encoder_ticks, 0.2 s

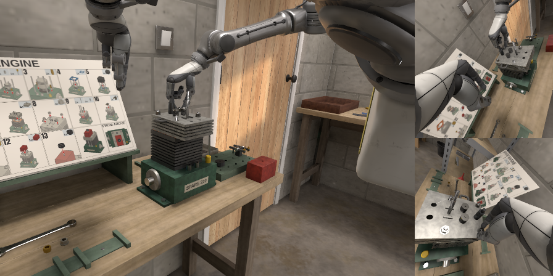R joints 95 52 -97 100 99 -33 3, 696 -71 256, 0 0 -100, 48 87 0, 2, tips 17 39 135, 16 67 136, 6 47 81, -10 44 71. L joints 109 79 -106 129 78 -39 45, 595 195 352, 0 0 -100, -81 58 0, 11, tips 15 -31 134, 16 -70 136, 7 -47 80, -11 -44 71. Torso joints 691. Base. Camera 42 512 422, 64 -71 -29, -73 -68 6
3134,2641,947,3182,3179,1672,2081,2,17,39,135,16,67,136,6,47,81,-10,44,71,3289,2945,842,3515,2937,1602,2558,11,15,-31,134,16,-70,136,7,-47,80,-11,-44,71,691,0,0,2048

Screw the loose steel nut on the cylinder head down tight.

3164,2645,879,3224,3011,1710,2344,0,18,48,132,18,56,133,6,47,78,-10,43,68,3289,2946,842,3515,2937,1602,2558,11,15,-31,134,16,-71,136,7,-47,80,-11,-44,71,691,0,0,2048
